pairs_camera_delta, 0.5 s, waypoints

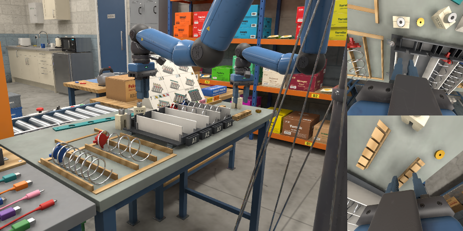R 312 -71 1355, 0 96 27, 98 -5 21, 40. L -117 -77 1104, 1 97 26, 64 -21 74, 17. Base. Camera 1219, 1 -96 -27

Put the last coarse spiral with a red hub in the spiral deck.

R: position x=+0 y=+0 z=+0 rotation rx=+0.0 ry=+0.0 rz=-0.1 | L: position x=-123 y=+80 z=-143 rotation rx=-1.2 ry=-0.1 rz=-0.9 | base forward=+0 left=+0 turn_left=+0.0
